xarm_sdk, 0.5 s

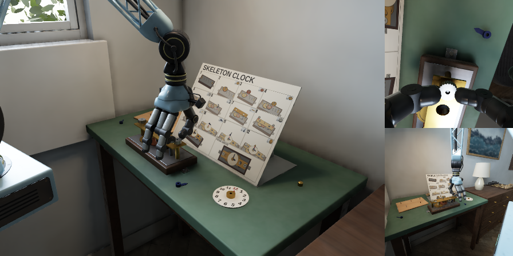R 553 -132 94, -1 0 -100, -99 12 1, 17, tips 0 -23 158, 30 94 176, 0 18 160, -30 95 176. Base. Camera -81 -659 494, 74 54 -40, 59 -80 0
arm.set_servo_cartesian([553.0, -131.9, 94.3, 179.7, 0.0, -97.1])
arm.set_gripper_position(96)
arm.move_thumb(0.0, -22.6, 158.2)
arm.move_index(30.3, 94.5, 176.2)
arm.move_middle(0.0, 17.9, 160.0)
arm.move_ring(-30.3, 94.8, 176.0)
base.move(0.0, 0.0, 0.0)

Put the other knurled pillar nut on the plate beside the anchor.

arm.set_servo_cartesian([553.8, -131.4, 94.2, 179.8, 0.1, -85.1])
arm.set_gripper_position(106)
arm.move_thumb(0.0, -23.6, 158.2)
arm.move_index(30.3, 94.2, 176.3)
arm.move_middle(0.0, 18.9, 160.0)
arm.move_ring(-30.3, 95.1, 175.9)
base.move(0.3, 0.0, 0.0)
